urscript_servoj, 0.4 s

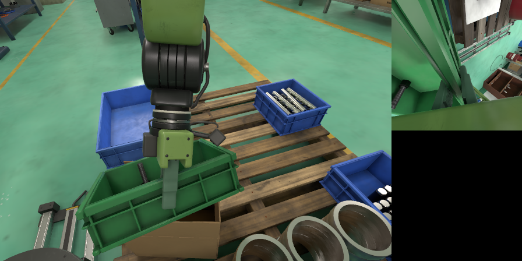R joints 7 53 136 -56 32 74, 496 -158 648, -47 -39 -79, -25 -80 54, 16. Torso joints 542. Camera 449 -315 977, 44 57 -70, 76 -65 -5
servoj([0.1169, 0.9245, 2.3706, -0.9697, 0.5596, 1.2951])
rq_move(216)
set_torso([0.542])

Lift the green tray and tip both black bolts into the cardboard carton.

servoj([0.1019, 0.9173, 2.3714, -0.9726, 0.5962, 1.3251])
rq_move(254)
